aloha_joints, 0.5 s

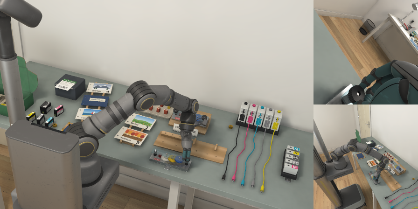R joints 47 51 17 77 141 -85 -32, 353 -321 51, -1 1 -100, -98 -22 1, 8, tips 13 29 103, 20 57 105, 4 42 101. Torso joints 535. Base. Camera -894 -551 1166, 79 24 -56, 33 -94 7
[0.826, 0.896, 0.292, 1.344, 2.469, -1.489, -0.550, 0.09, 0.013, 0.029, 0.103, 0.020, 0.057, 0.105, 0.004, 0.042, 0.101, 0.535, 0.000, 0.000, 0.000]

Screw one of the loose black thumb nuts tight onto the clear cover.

[0.835, 0.898, 0.289, 1.331, 2.458, -1.479, -0.567, 0.18, 0.013, 0.025, 0.104, 0.019, 0.061, 0.105, 0.004, 0.046, 0.100, 0.535, 0.000, 0.000, 0.000]
